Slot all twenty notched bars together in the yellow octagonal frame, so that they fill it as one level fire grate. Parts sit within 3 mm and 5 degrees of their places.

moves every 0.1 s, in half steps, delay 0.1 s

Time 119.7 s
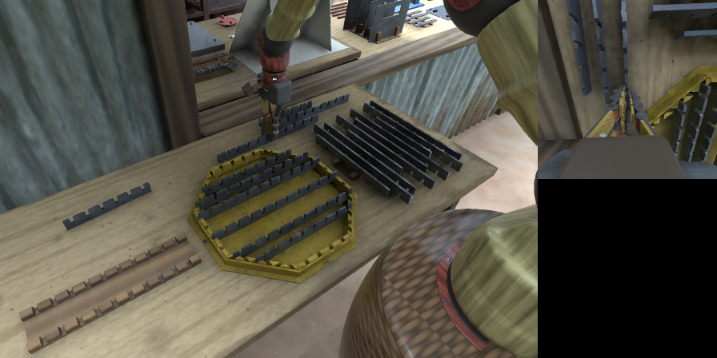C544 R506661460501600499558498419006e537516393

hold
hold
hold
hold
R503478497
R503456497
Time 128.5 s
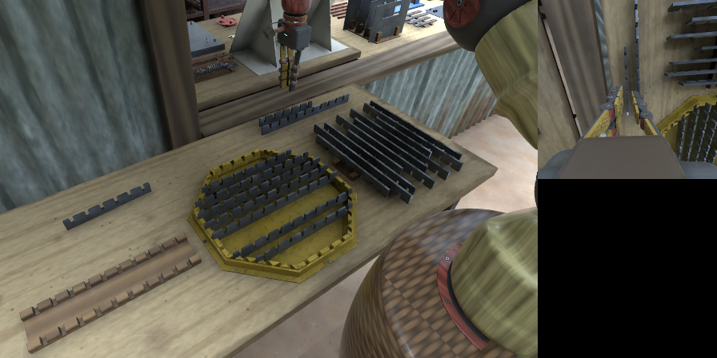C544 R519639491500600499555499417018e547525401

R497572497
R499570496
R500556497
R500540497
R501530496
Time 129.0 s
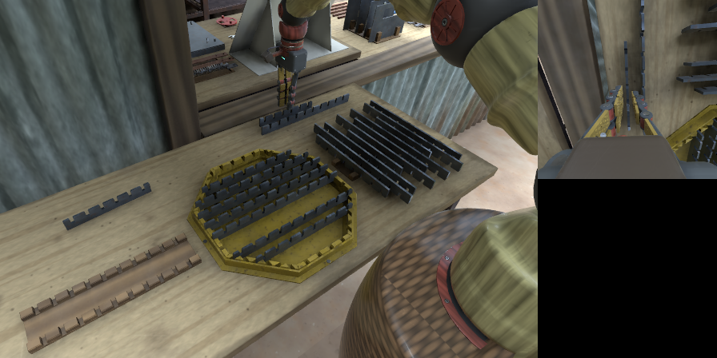C544 R518656492500600498555498417018e546537403

R500514497
R500502497
hold
R500496494500500500482
hold
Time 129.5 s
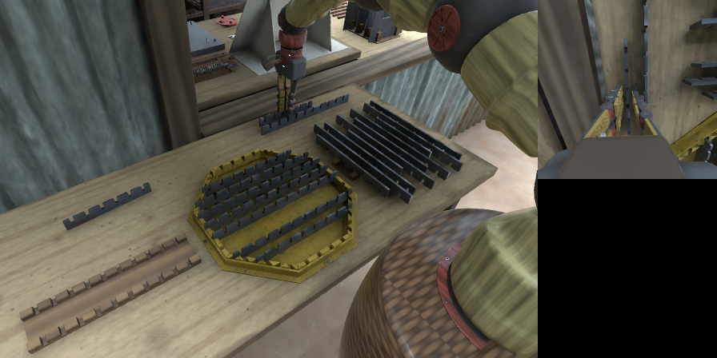C544 R518660491500600498555499417018e546539404

hold
hold
hold
hold
hold
hold
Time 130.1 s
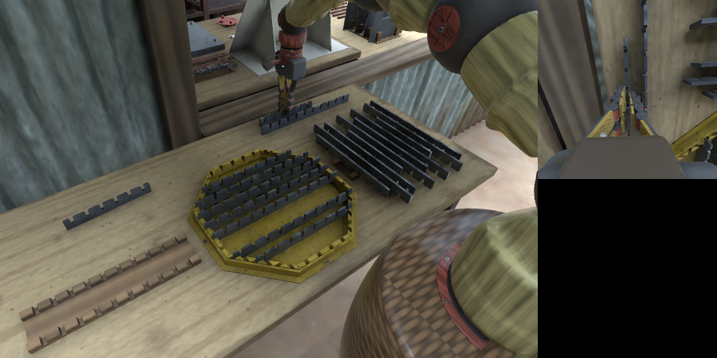C544 R518660492500600498555499417006e546539404

hold
hold
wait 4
R501494496
hold
hold
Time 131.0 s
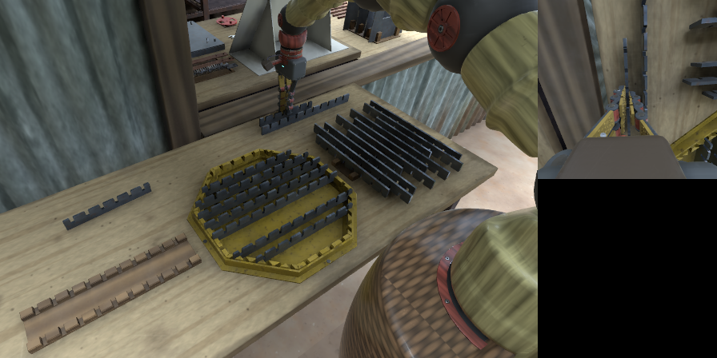C544 R518660491500600498555499417005e546539404

hold
R499474490
R496452482
R486424469
R479412451
R467416431
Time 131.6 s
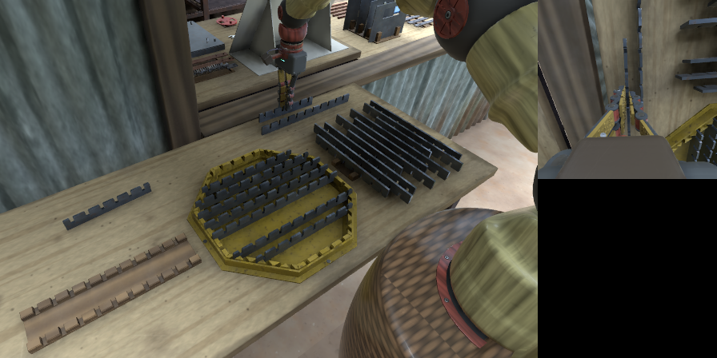C544 R517650487500600499555499417005e545523399

R460432412500498500500
R454458401
R450474397499498499500
R449488393499498499500
R450494394
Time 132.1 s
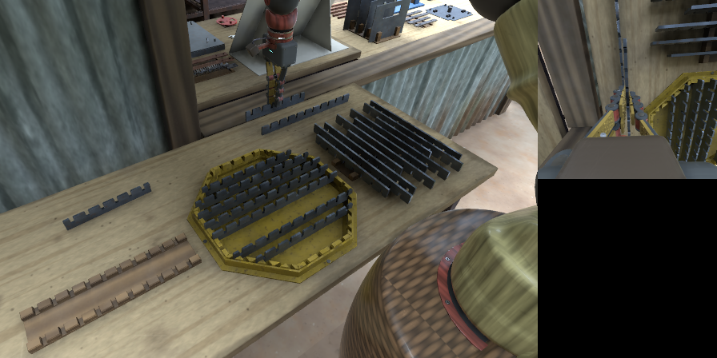C544 R506638464501600500556500417005e539502386

R450494394500498500500
R452496393499498499500
R453498394499498499500
R453506397
R457522407
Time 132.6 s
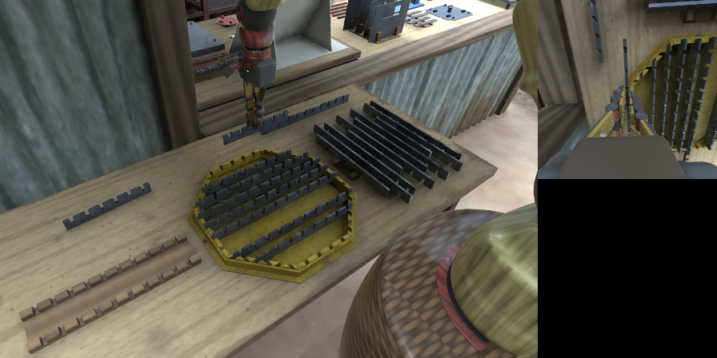C544 R493639437502600501558500418005e530492373

R464540419
R480548452
R494544480
R503524500
R504506501
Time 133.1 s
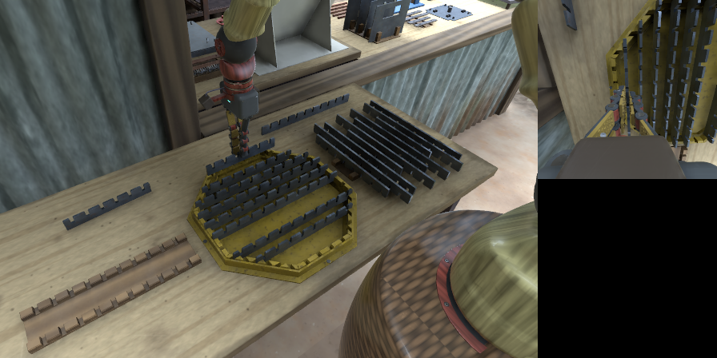C544 R486649424502600500558499418005e525497372

hold
hold
Re490500510
hold
R504498501500498500500
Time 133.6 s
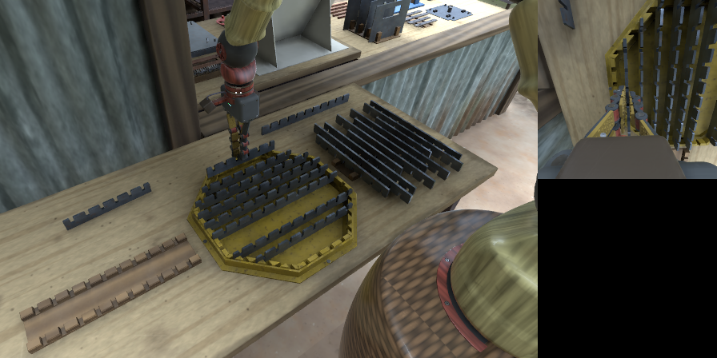C544 R487650424502600500558499418005e524496372

R506502503
R507508501500498503500
R504510501
R501508501
R497504506
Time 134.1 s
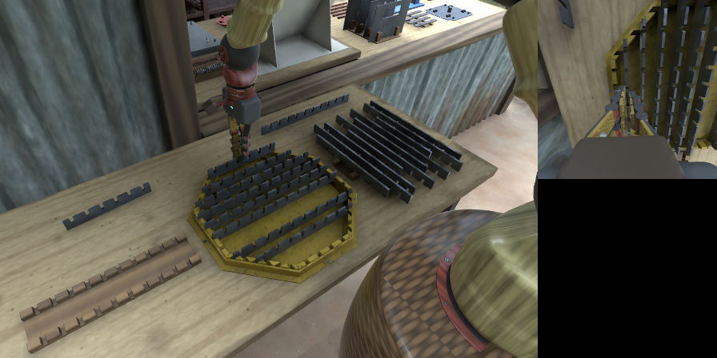C544 R487652424500600500559500419005e525498374

R497502500
R501500487503500497500
R504498484
R504500493499500501500
R504504499496498501500
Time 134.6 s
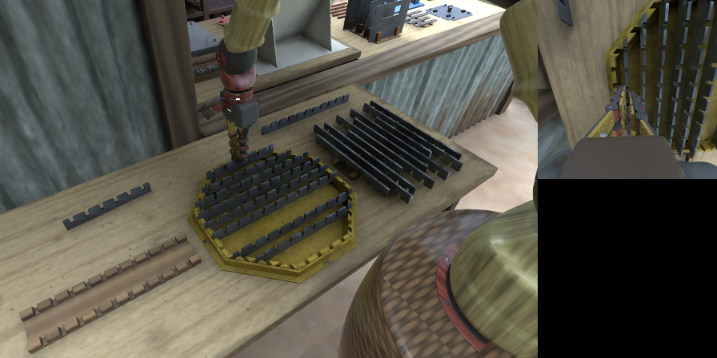C544 R486653424501600502558501419005e523498373

R504510501494498503500
R506510500
hold
hold
hold
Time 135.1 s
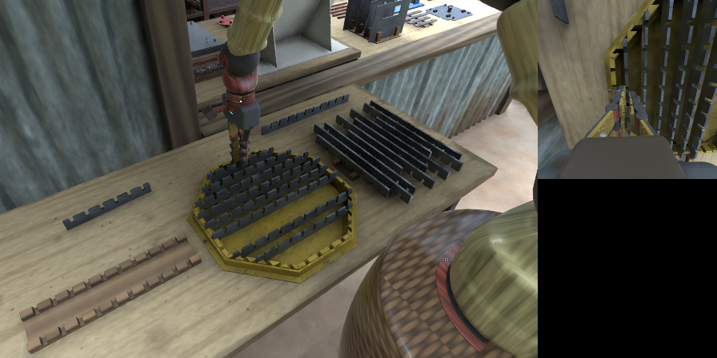C544 R486656424500600499558499419005e524500374

R503496497500500500512
hold
hold
R504496499499498501500
R503496500
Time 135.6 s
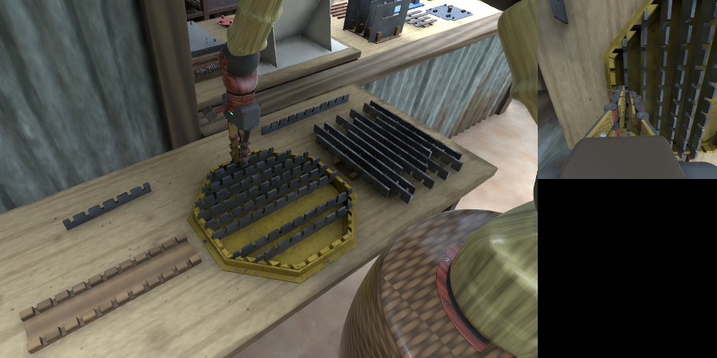C544 R487655424500600499559500419015e524500374

hold
hold
hold
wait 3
R504496501
hold
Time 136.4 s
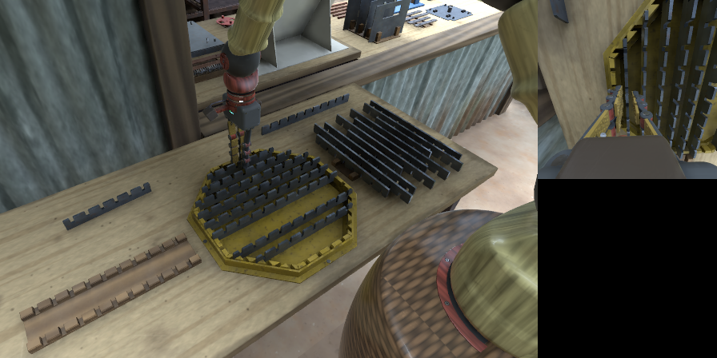C544 R487656424499600499559499419018e524500375

R504498501
hold
hold
R501474499
R506450503
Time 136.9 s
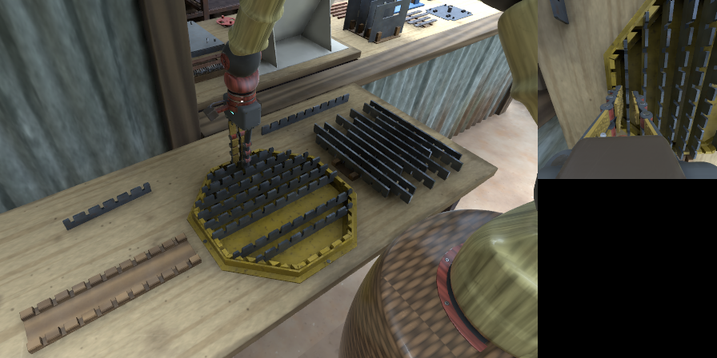C544 R487655424500600499559499419018e524500374

R518430524
R537432548
R550444575
R557464588
R560478593
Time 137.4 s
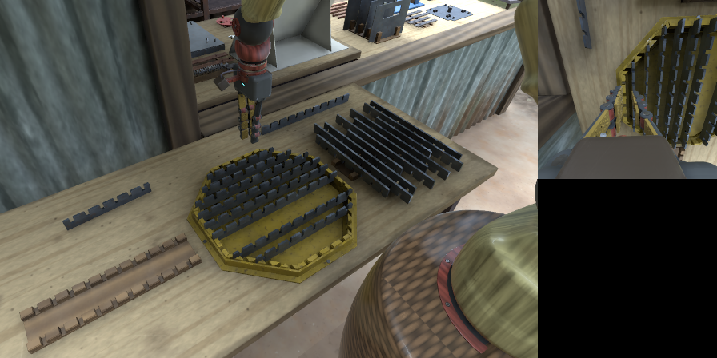C544 R495640438499600499559500419018e533494377

R561484595501500499500
R562486593
R562488593
R562490593501502499500
R560490593
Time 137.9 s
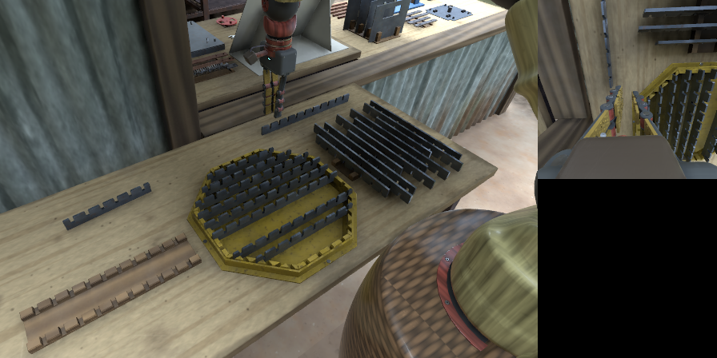C544 R510638463499600499558499419018e542501388

R558492589501500499500
R555492583
R544492566
R530492544
R514494520
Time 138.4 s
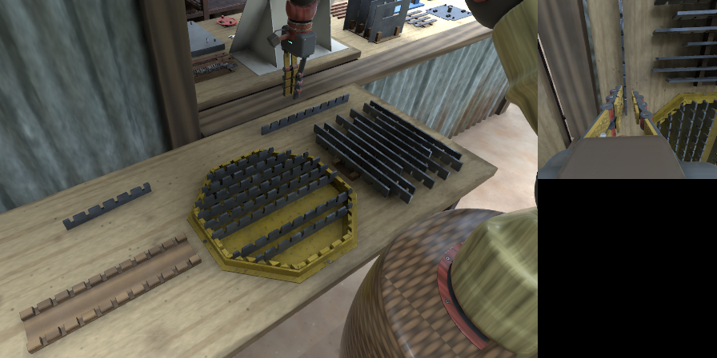C544 R522637482500600498558499419018e549512396

hold
hold
hold
hold
hold
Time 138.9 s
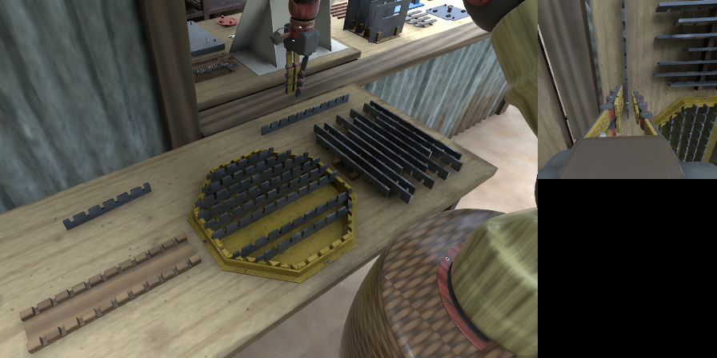C544 R523637483500600499558499419018e550512397

R499496496
R496496496
hold
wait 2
R514508506
R530520518
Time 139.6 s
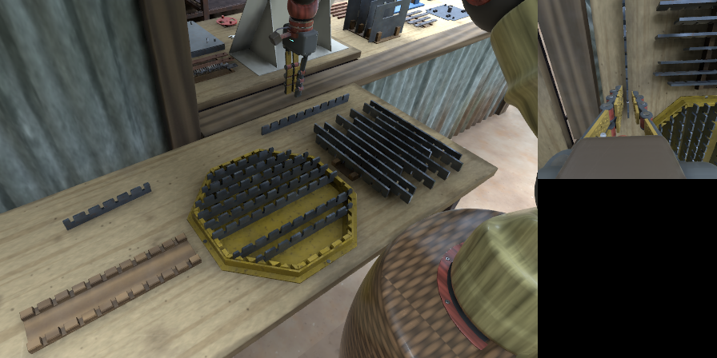C544 R522637483500600499558499419018e550513397

R548536531
R555546538
R554560534
R540564525
R521558510501500499500
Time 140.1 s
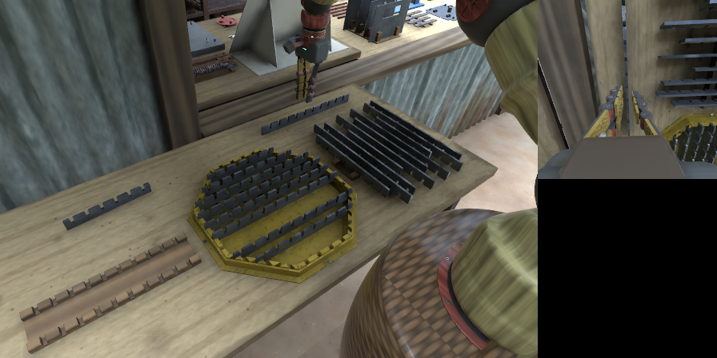C544 R534649492500600498558499419018e556528404

R506546500
R499534496
R499528496
R500514497
hold
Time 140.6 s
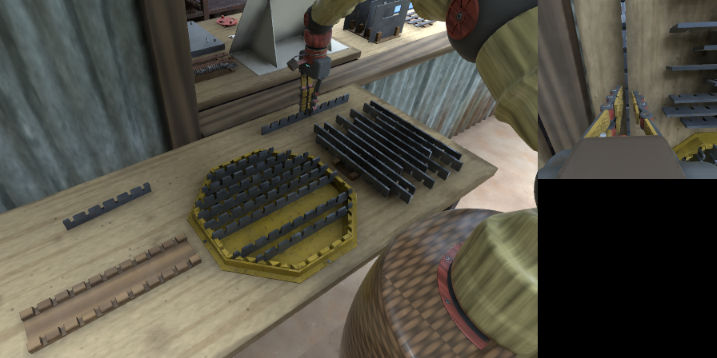C544 R536661493500600499558499419018e556536405

hold
R499494496500500500482
R499496496
hold
hold
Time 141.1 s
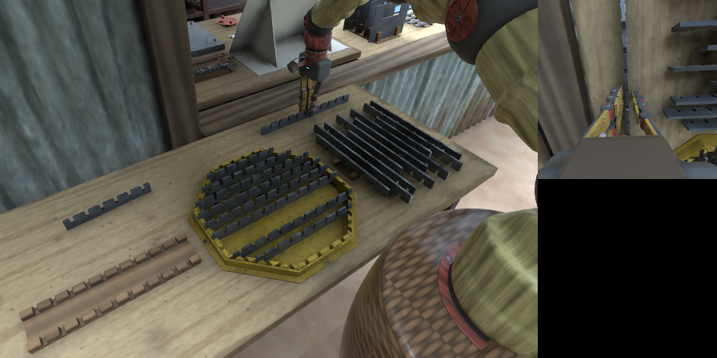C544 R536661493500600499558499419017e556536405

hold
hold
hold
hold
hold
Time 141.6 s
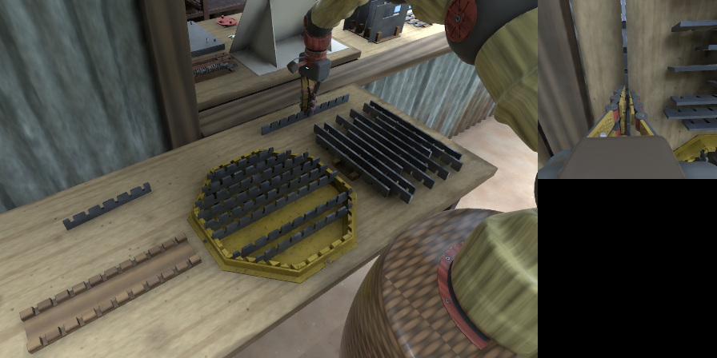C544 R536661493500600499558499419006e556536405

hold
hold
hold
R500494494
hold
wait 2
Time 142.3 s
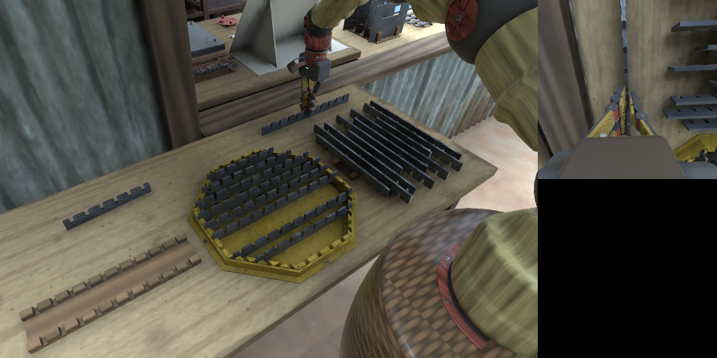C544 R536661493500600499558499419005e556536405

R497476486
R496458473
R490434453
R487422431
R484422414
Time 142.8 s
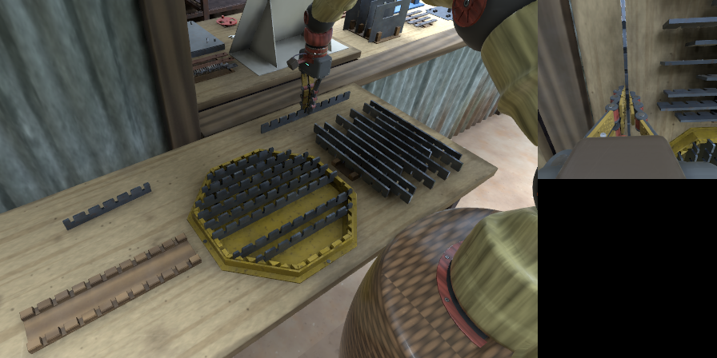C544 R535653486500600499558499419005e555519400

R484428405
R483446398
R481462394499500499500
R480478390
R478486386
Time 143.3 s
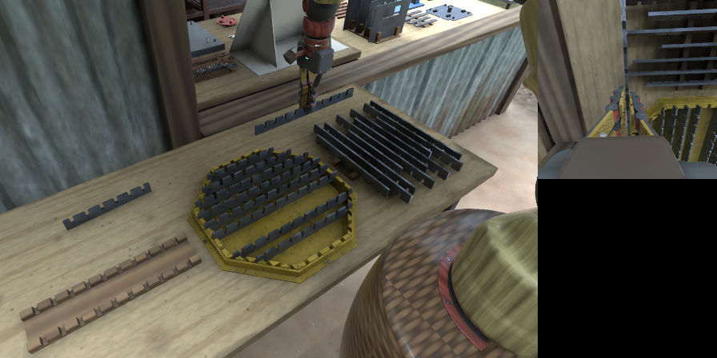C544 R531640461501600500558500419005e552496386

R480492384
R480494384500500500500
R481494386
R478494386
R478496386
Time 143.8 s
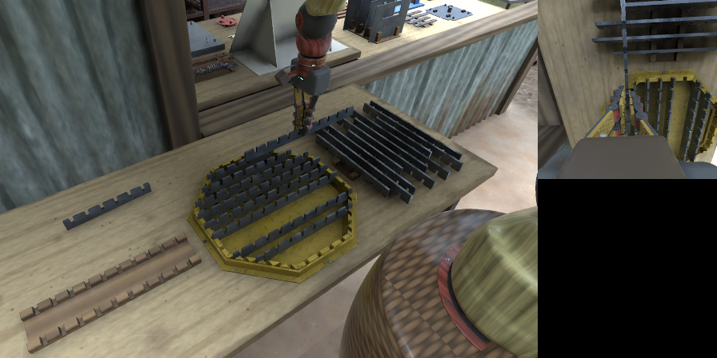C544 R526639432501600501558500419005e548483372

R481496386499500499500
R481496386
R481496386
R481498386
R481504388
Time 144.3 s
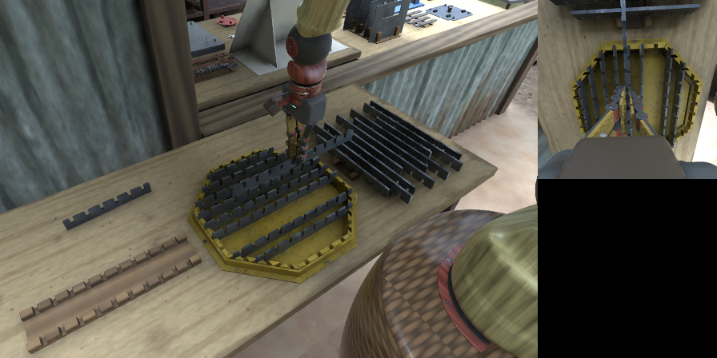C544 R520640403502600502558500419005e543476359

R483520398
R486536412
R491542446
R500540477
R503524500
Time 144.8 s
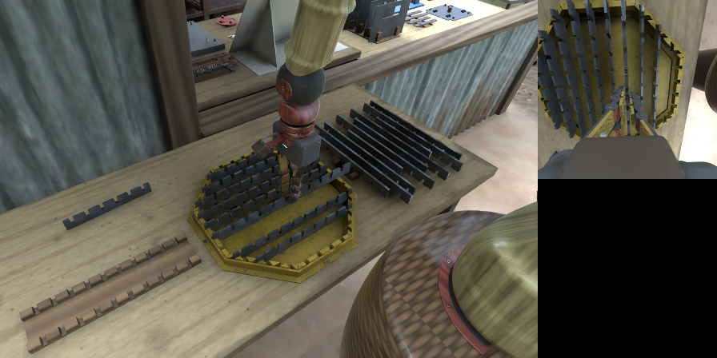C544 R516648382502600501558500419005e535480356

hold
hold
hold
hold
Re482498518
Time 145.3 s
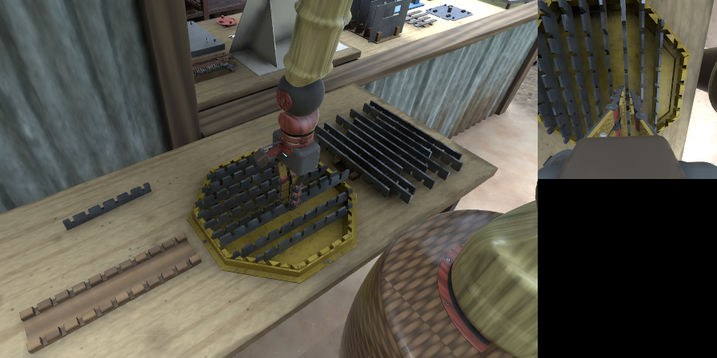C544 R517650382502600501558499419005e535481356

hold
hold
R503500503
R504504504
R503508503
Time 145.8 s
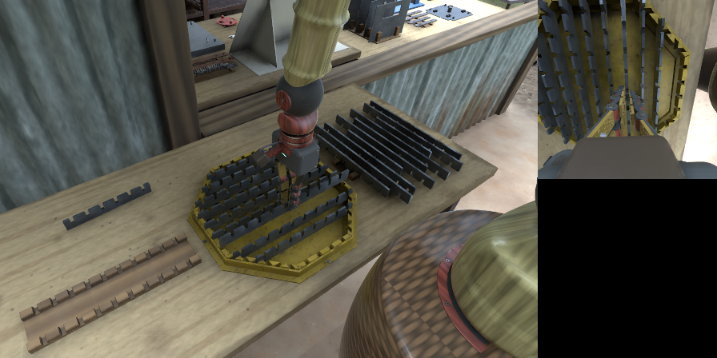C544 R517651383502600501558499419005e534481358

R503508500
R503506500
R501506499
R500502497
R497502494
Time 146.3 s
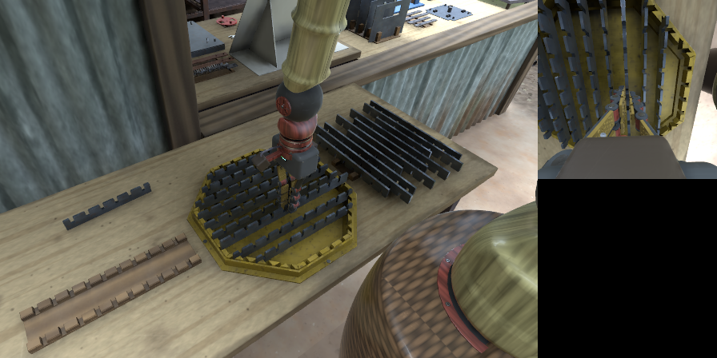C544 R516654383502600501558499419005e533484360

R499502496
R503506497499500501500
R504510499497500503500
R503510500
R503504500
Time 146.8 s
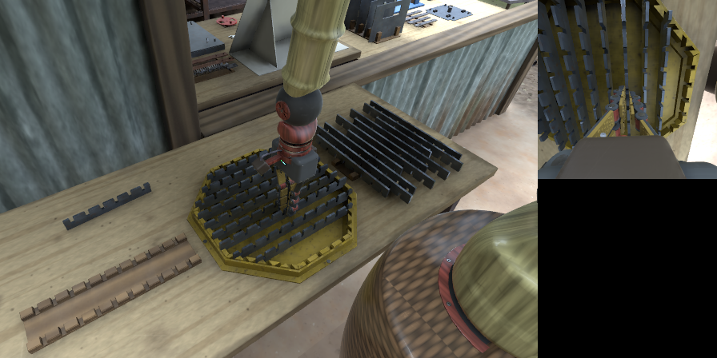C544 R516657383501600499558499419005e532486362

R503496500501500501500
hold
hold
hold
hold
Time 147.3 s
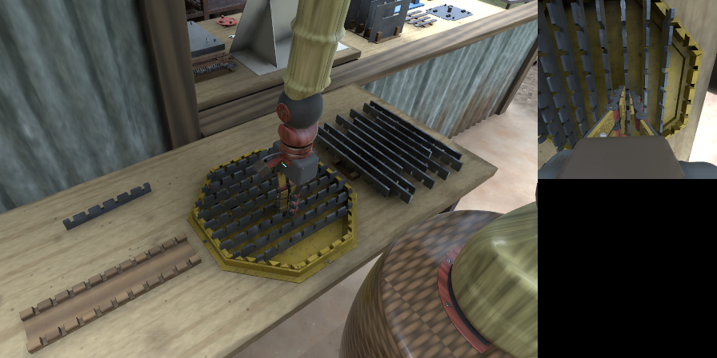C544 R516658383501600500558500419005e532486362

R503496500
R504498501
hold
R504498501
hold
hold
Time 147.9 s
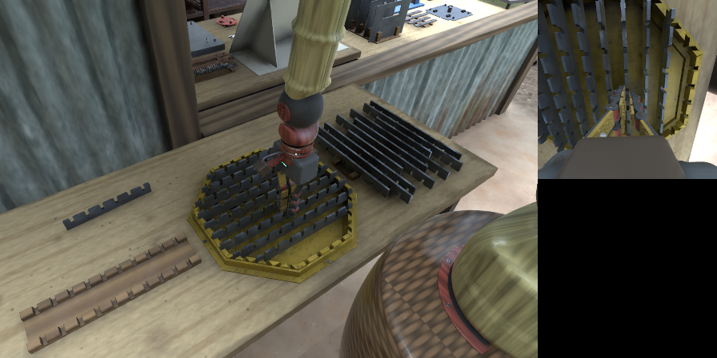C544 R516658383500600500558499419005e532486363

R504500501500500500512
hold
hold
hold
hold
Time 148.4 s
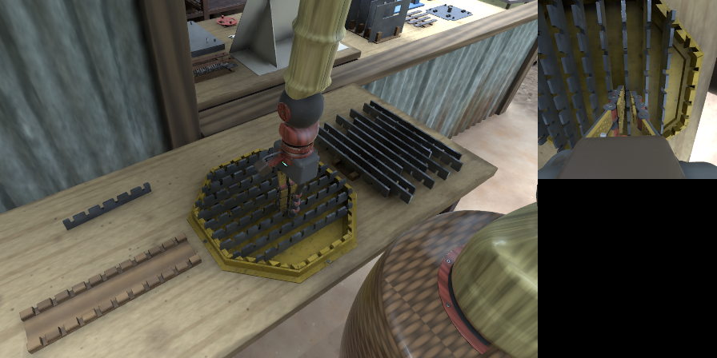C544 R517658384500600499558499418018e532487363

hold
hold
hold
hold
R503476500
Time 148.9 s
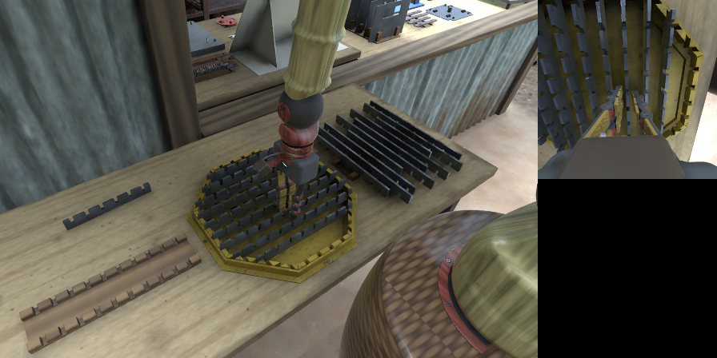C544 R517658383500600500558499419018e532487363

R499454499
R483432500
R463426497
R432436503500498500500
R411456505
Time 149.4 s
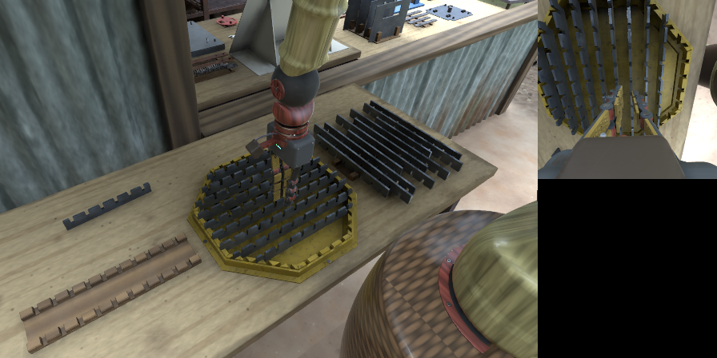C544 R509643383500600500558500419018e533476354

R398474506
R395482506499498501500
R395488503
R397490505499496501500
R397492505
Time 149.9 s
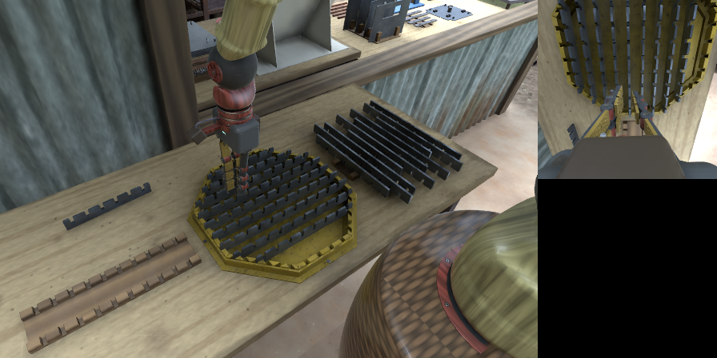C544 R482640385501600499560499420018e521479350

R397492505
R395492503500498503500
R394492505
R397492505501498501500
R397492505501498501500
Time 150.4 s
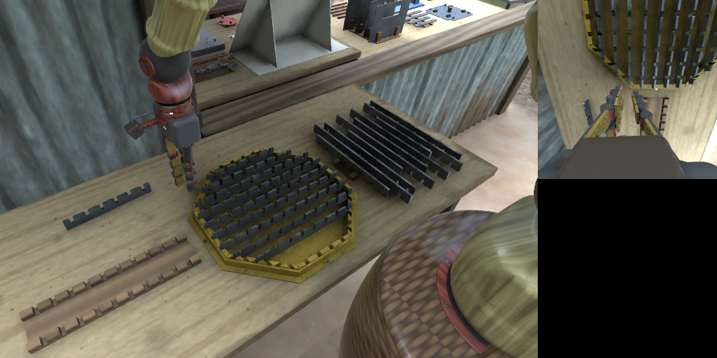C544 R454639386501600500561499421018e509488348

R397490505
R395490503500498503500
R397492505500496503500
R397492505
R401492506
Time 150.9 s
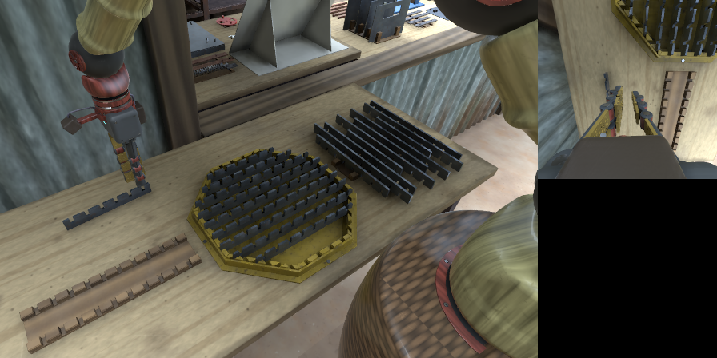C544 R427638388501600500563499423018e496500347

R409492503
R431492502
R452492500
R479494501
hold
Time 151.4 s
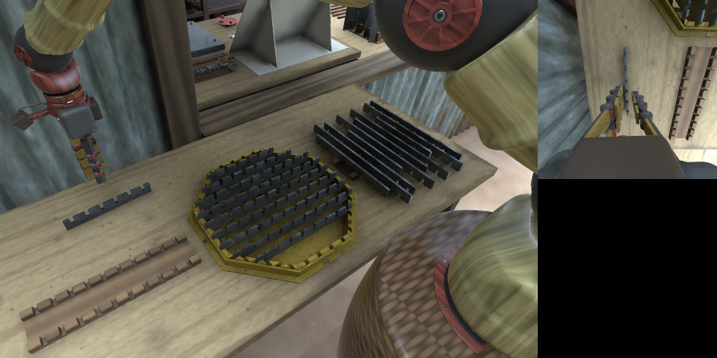C544 R410637388501600500563499423018e489510346

hold
R504496499
hold
R501496499500498500500
R501506499
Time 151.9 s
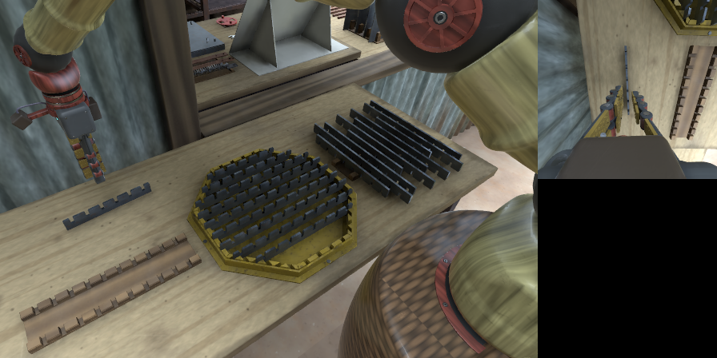C544 R410637388501600500564499423018e489510346

R504524499500500500500
R507548499
R506570500
R503574500
R504566499
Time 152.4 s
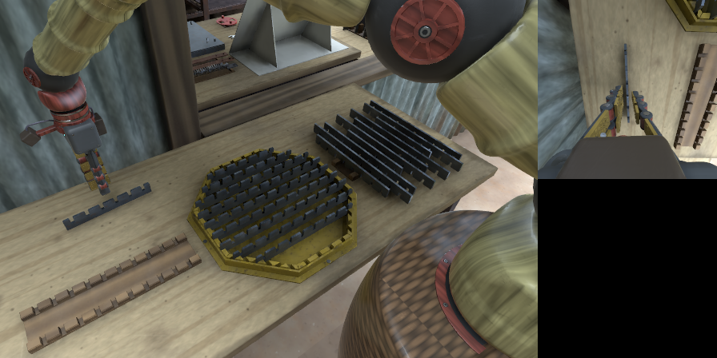C544 R410651388501600499564499423018e486520348

R501548499
R504534499
R504520499
R503506500
hold
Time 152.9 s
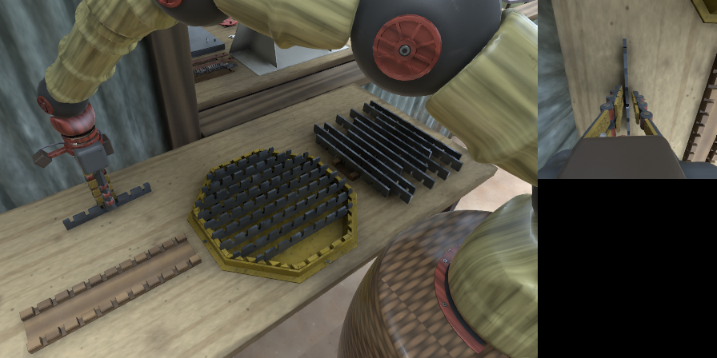C544 R410660388501600500564499423018e485526349

Re487516504
R504496499500500500482
hold
hold
hold
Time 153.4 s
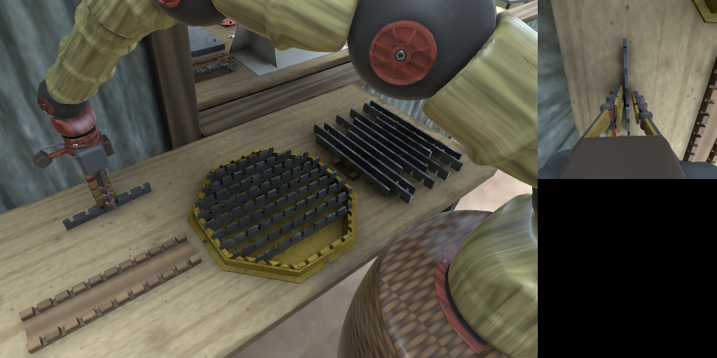C544 R410660388501600500564499423017e484526349

hold
hold
hold
hold
hold
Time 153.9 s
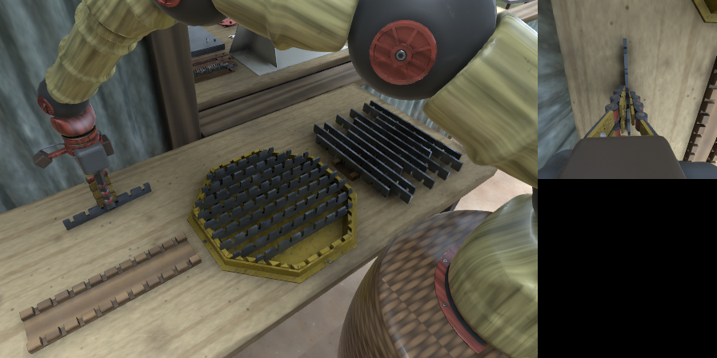C544 R410660388501600500563499423005e484526349

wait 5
R503494497
hold
hold
hold
R514478497
R525460494
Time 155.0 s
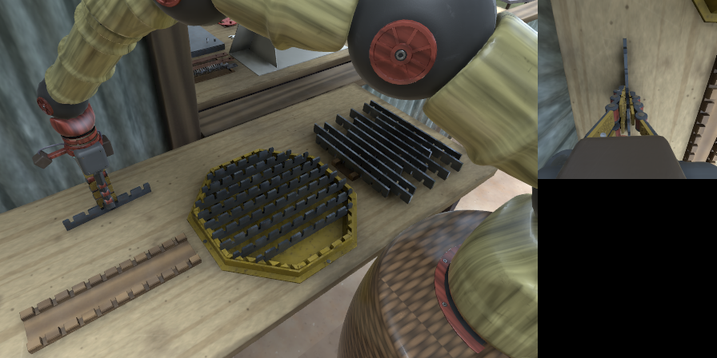C544 R410660388501600500564499423005e485524349

R547438490
R569428484
R586424481
R593430480
R602446477500502497500
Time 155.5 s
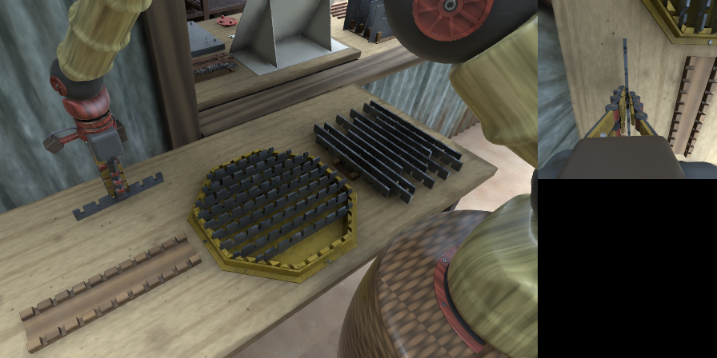C544 R425645385500600500564500423005e495501346

R609464476
R614480476500502497500
R614488476500502497500
R616492474
R616494474499504499500
